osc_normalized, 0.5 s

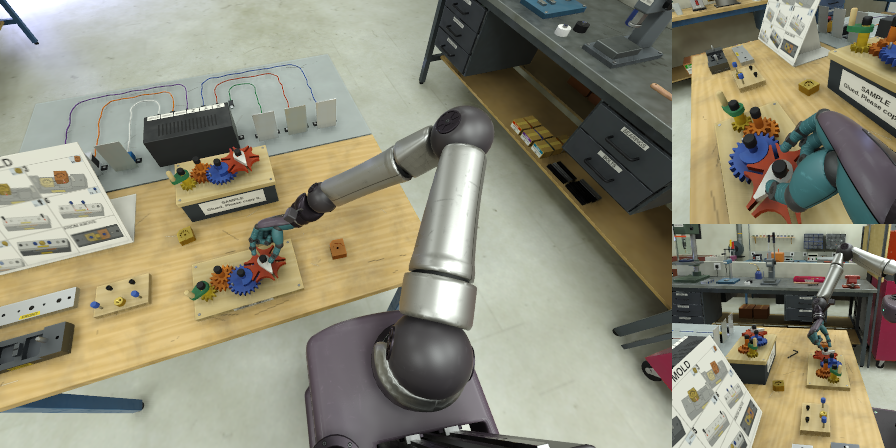R 408 275 96, -55 38 -74, 57 82 0, 24, tips 15 20 125, 15 74 126, 7 44 66, -10 40 60, -22 41 54. Base. Camera 11 142 837, 53 -9 -85, -17 -99 0

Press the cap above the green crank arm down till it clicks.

[0.081, -0.359, 0.396, -0.104, -0.122, -0.249, 0.01, 0.000, -0.029, 0.000, 0.000, 0.029, 0.000, 0.000, -0.001, 0.039, 0.000, 0.000, 0.017, 0.006, -0.010, 0.020, 0.000, 0.000, 0.000]
